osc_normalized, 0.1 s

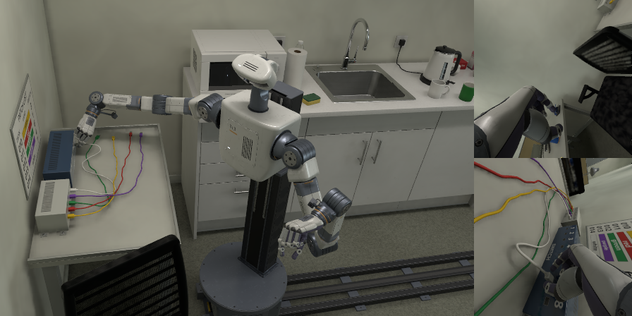R 387 -776 59, 46 -30 -83, 57 82 1, 12, tips 15 27 124, 15 66 126, 7 44 70, -10 41 63, -22 40 57. L 400 451 276, 58 22 -78, -73 56 -39, 15, tips 15 -26 124, 15 -69 125, 6 -44 74, -10 -41 66, -22 -39 59. Base. Camera 1280 929 1303, -63 -52 -57, -68 73 8

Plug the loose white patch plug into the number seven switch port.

[-0.020, 0.017, -0.006, 0.000, 0.000, 0.000, 0.74, 0.000, 0.000, 0.000, 0.000, 0.000, 0.000, 0.000, 0.000, 0.000, 0.000, 0.000, 0.000, 0.000, 0.000, 0.000, 0.000, 0.000, 0.000, 0.000, 0.000, 0.000, 0.68, 0.000, 0.000, 0.000, 0.000, 0.000, 0.000, 0.000, 0.000, 0.000, 0.000, 0.000, 0.000, 0.000, 0.000, 0.000, 0.000, 0.000, 0.000]
